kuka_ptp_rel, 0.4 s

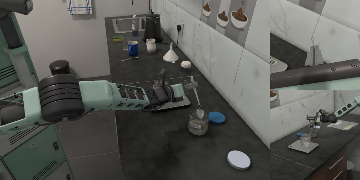R joints -38 69 39 68 -9 -37 -64, 662 618 197, 46 89 -3, 73 -37 57, 1. Torso joints 688. Camera 895 -84 659, -51 65 -56, 81 59 -4

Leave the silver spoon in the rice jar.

PTP_REL {A1 0.02, A2 4.10, A3 -0.50, A4 -1.66, A5 -4.06, A6 -2.72, A7 2.24}
GRIP(0.0)
